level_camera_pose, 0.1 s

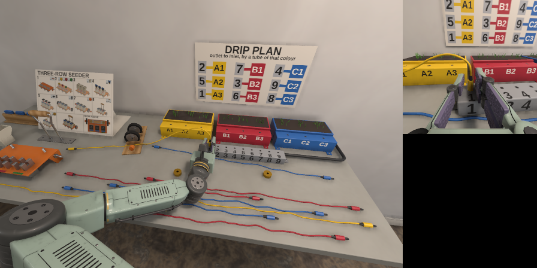R 33 487 562, 23 6 97, 97 0 -23, 23. Base. Head 9 38. Camera 550, 0 62 79, 100 0 0
R508622391523506597597500477023 B500500500 E500500

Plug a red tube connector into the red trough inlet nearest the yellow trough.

R508622390523506597597500477022
